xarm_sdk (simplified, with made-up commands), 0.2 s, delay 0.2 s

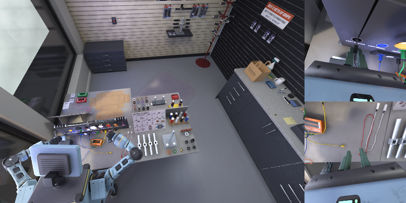R 411 -314 247, 7 2 -100, 20 -98 -1, 26. L 600 288 135, 61 1 -79, 1 -100 0, 12. Base. Camera -70 -601 1642, 56 -11 -82, -15 -99 3
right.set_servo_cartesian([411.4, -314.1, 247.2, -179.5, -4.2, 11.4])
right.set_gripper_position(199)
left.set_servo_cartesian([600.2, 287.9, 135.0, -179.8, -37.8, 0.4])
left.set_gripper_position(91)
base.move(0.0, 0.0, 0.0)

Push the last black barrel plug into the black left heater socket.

left.set_servo_cartesian([617.6, 288.3, 134.6, -179.8, -37.8, 0.3])
left.set_gripper_position(0)
base.move(-0.1, 0.0, 0.0)
